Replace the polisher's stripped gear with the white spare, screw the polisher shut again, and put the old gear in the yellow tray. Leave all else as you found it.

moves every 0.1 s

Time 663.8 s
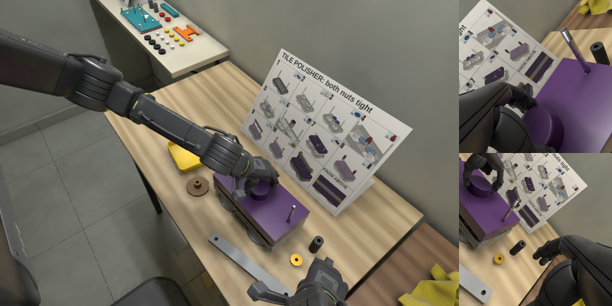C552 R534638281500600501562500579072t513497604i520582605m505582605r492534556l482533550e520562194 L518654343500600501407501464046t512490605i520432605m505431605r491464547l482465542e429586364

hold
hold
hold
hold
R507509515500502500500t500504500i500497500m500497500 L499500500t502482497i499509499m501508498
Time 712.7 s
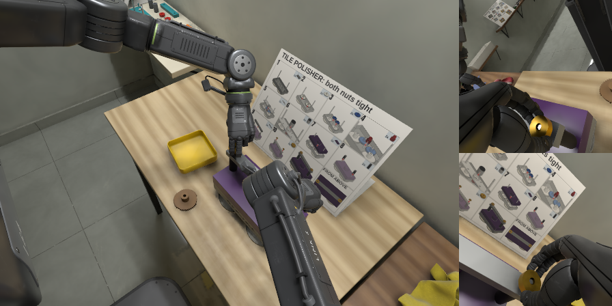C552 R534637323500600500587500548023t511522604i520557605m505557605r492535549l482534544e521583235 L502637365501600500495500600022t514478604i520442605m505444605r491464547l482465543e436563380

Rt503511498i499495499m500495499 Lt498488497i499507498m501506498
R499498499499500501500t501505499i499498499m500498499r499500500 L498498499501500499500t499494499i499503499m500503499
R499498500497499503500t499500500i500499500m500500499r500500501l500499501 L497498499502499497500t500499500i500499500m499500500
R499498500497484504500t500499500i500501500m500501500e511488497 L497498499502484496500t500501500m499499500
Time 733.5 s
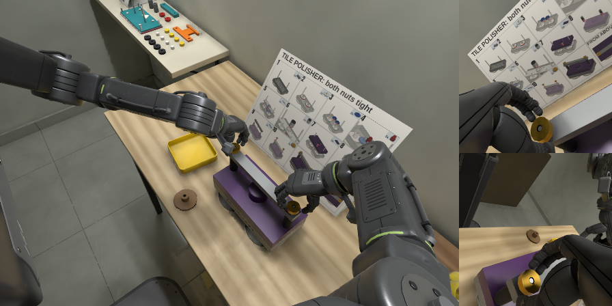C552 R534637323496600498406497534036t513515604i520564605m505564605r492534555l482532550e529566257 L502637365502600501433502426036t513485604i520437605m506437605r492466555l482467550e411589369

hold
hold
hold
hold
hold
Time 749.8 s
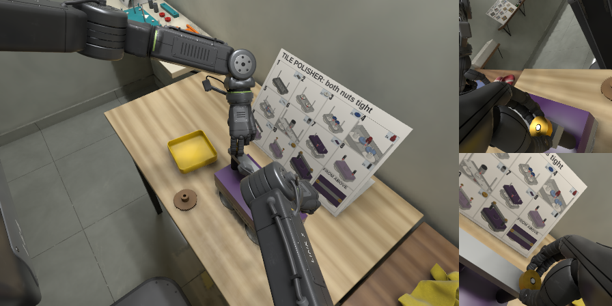C552 R533638322500600500587500548022t513522604i520556605m505557605r492536548l482535544e519584235 L503638366501600500493500600021t514478604i520444605m505444605r491464547l482465543e436567378

Rt501512497i499495499m500494498l500500499 Lt499488497i499505499m501506498
R500498499498500502500t500502500i500499500m501499500l500500501 L498498498501500499500t500497499i500501499m500501499
R500498499498492504500t500499500i500501500m501501500r500500501 L498498499502494498500t501500500i500499500m500499500
R499498499498473504500t500499500i500501500m500501500l500500501e515484490 L498498499501480498500t501500500i500498500m500499500
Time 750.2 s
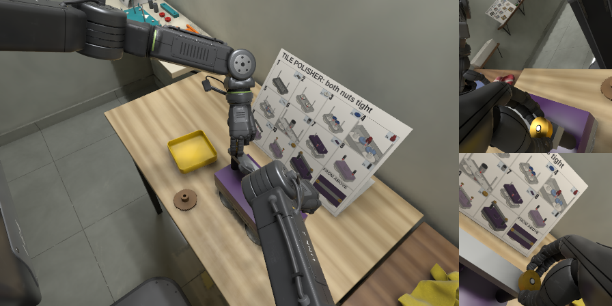C552 R533638323499600499587502550025t513520605i520557605m506558605r492536548l482535544e519584235 L503638366502600501492499600025t513480604i520443605m505443605r491464547l482465542e435567379

R499498499500454503500t500499500i500502500m500502500 L498498499500466499500t501501500i500498500m500498500
R498499498501441502500t500499500i500503500m500502500 L498499499499457499500t500501500i500497500m500498500e463500516
R499499498502435502500t499494500i500506500m500506500r500500501l501499501 L498499499499453499500t500505500i500495500m500495500r500501502l500502502
R499499498503433503500t499495500m500504500r500499503l501498502 L499499499499451499500m500495500r500501503l500501502
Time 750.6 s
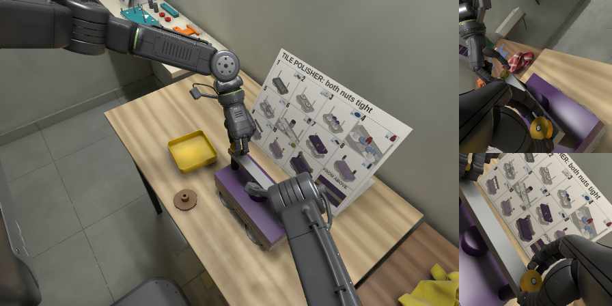C552 R532638322497600496548505588031t513518605i520561605m505562606r492536549l482535545e526576230 L503638366502600502454499589030t514482605i521439605m505440605r491464547l482465543e425567384

R501498498503433503500i500503500m500503500l500500503 L498500499499451499500t499503500m500497500r500503504l500502505
R503497499504434502500t500499500m500500499r500498505l500499504 L499499499498451498500r500501505l500501503
R504496500505435502500 L499499498498452498500i499500500l501502503
R501496501505435503500 L498498497498452497500r500499503l501501502
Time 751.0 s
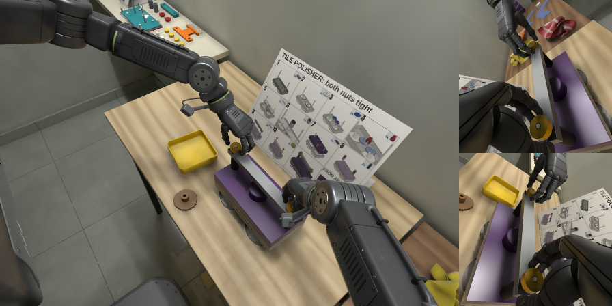C552 R533639322498600494478505597039t513514605i520564605m504567605r492534554l482533549e532566233 L503638366500600503415499553036t513485605i520436605m505437605r492466553l482467547e416565387

R498496501505439503500m501496500l500500501 L499497497498456497500r500500502
R496495501504456503500m501497500r500500501 L499497497498469497500r500500502l500500501
R497496501503475502500m500499500 L500497499499482498500l500500501
hold
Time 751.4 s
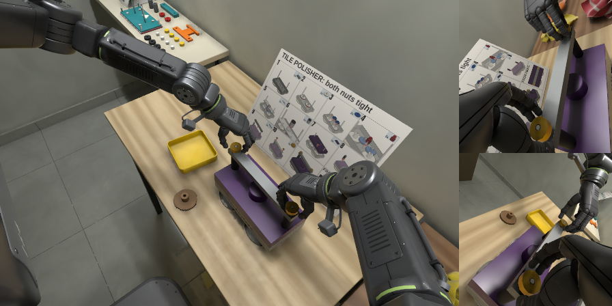C552 R533638322497600497431500573037t513514605i520564605m505563605r492534555l482533550e531567242 L502638365502600501402502517036t513485605i520436605m505437605r492466555l482468549e411568386

Rm500501500 Ll500499501
hold
hold
hold
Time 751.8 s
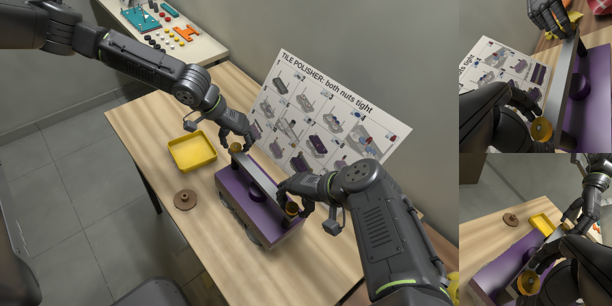C552 R533638322497600498429499571037t513514605i520564605m505564605r492534555l482533550e531567243 L503638366502600501401502515036t513485605i520436605m505437605r492466555l482467550e410569386

R499500499501501498500t500504500i500496500m500496500 L499500499500501501500t500496500i500504500m500504500
R499501498502501496500t500505500i500495500m500495500 L500501499499501502500t500494500i500505500m500505500
Rt500506500i500495500 L501501499m500505500
R499501498502503498500t500505500i500496500m500496500 L501500499499502501500t500499500i501500500m500501500
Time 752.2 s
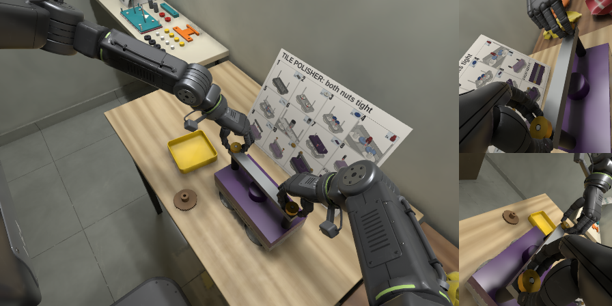C552 R533638322500600499430501571027t513519605i520559605m505559605r492534555l482533550e531567242 L503638366500600500401500516027t513481605i520441605m505441605r492466555l482467550e411569386

R499500499501518499500t501513497i499493499m500494499r500500499 L499500498500513500500t501485496i500507498m500507497r500500499l501500499
R499500499501536499500t503532487i498484495m499485494r500500498l501500498e505494478 L499500499500525500500t504466485i498516495m500516493r500500498l501500498
R499500499500550499500t506544474i497477490m499478489r500500497 L499500499500535500500t507454472i497524491m499523488
R499499499501556500500t505537481i497481493m499482491 L500499500500539500500t505459476i497522492m499522489r500500498l500500498
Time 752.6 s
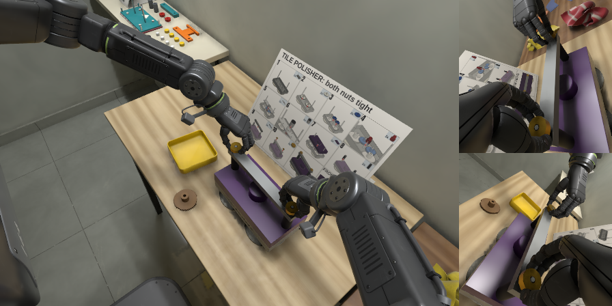C552 R533638322502600498461503592021t512524604i522557605m507557605r492534553l482533548e532566236 L502638365500600500409500540021t514476604i521444604m506442604r492466554l482467548e414565387

R498499499502558501500t504529487i497486495m499487494r500500498l500500498 L501498500500542500500t504461478r500500498l500500498
R497499500503559501500t504522492i496489497m498489496r500500498 L501498499500543499500t502465483i497518494m498519492r500500498
R498499501503560501500t503514496i498492498m500493498r500500498l500500498 L501498499499544499500t501472488i498514495m499515494r500500498l501500498
R499498501503562500500t504509498i498494499m500495499r500500498l500501498 L501499499499544499500t499480493i498510498m500511497r500500498
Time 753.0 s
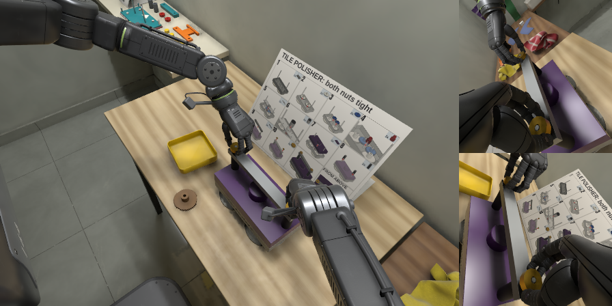C552 R533638322500600498522502598022t510523604i520557605m505558605r492533551l482533546e530569229 L503638366500600501436499577021t516477604i521444605m504443604r492466551l482467546e420566386

R500498501502563499500t505506498i499496499m500496499r500500498 L500499499499545500500t497487496i498506499m501507498r500500498l500499498
R501498500502562499500t505505499i499498499m500497499r500500498l500501498 L500499499499543500500t495490497i499504499m500505499r500500498
R500498500501547499500i499497499r500501498 L500499498500533500500t495493498i499503499m500503499r500500498l500500498
R500499499501529499500t503512497i499494499m500494498 Lt495495499i500501500r500499498l500499499
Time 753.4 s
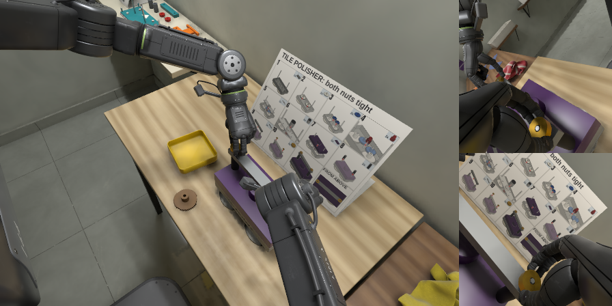C552 R533638322499600500573500569024t513521604i520557605m505558605r492534548l482534544e522581230 L503638366501600500473500596024t514479604i520443605m505443605r492466549l482466544e430567381

Rt503522493i499490498m500490497 Lt496493499r500499499
R500499499t504533486i498485495m500485494r499501500 L500499499t497488497i499504499m500505498
Rt504531487m500487494 Lt498482495i499507498m500507498r500499500
Rt504528489i498486496m500487495r499501499l500501499 Lt498483495
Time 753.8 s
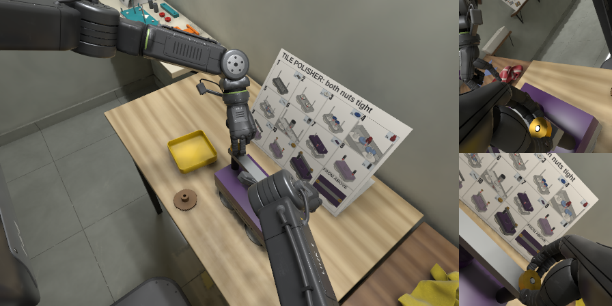C552 R533638322500600500578500563022t513522604i520556605m505557605r491535548l482534544e520583231 L503638366501600500478500597023t514479604i520443605m505443605r492465548l482465544e432567380

Rt503521493i499489497m500490496r500501499 Lt498486496i499506499r500499499
R500499499499500501500t501508498i499496499m500496499r501500500l501500500 L500498499501500499500t499495499i500502500m500503499r500500499e501498501
R499498500498498503500t500499500i500501500m500501500r500499501l500499501 L499498499502497498500t500501500i500499500m500499500r500501500e496496504
R499498500498487503500 L499498499502481498500t500502500i500498500
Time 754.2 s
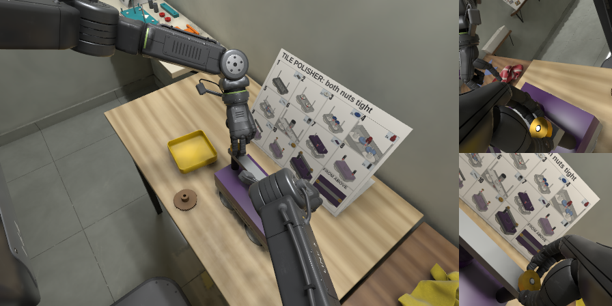C552 R533638322498600499577502564025t513520604i520557605m505558605r492535548l482535544e521582232 L503638366502600501476500597026t514481605i521442605m505442605r492465548l482465544e432566381

R499499499498473502500t500499500i500502500m500502500 L499499500501461498500t499502500i499498500m500498500
R499499499500463501500t500499500i500503500m500502500e518477490 L498499500500445498500t499502500i500498500m500497500
R499499498501457501500t500496500i500505500m500505500 L497499500499437498500t500504500i500496500m500495500r500500501l500500501
R499499498501456501500t499495500r500500503l501499503 L498498498498435497500t500504500i500496500r500500503l500500502e463497512
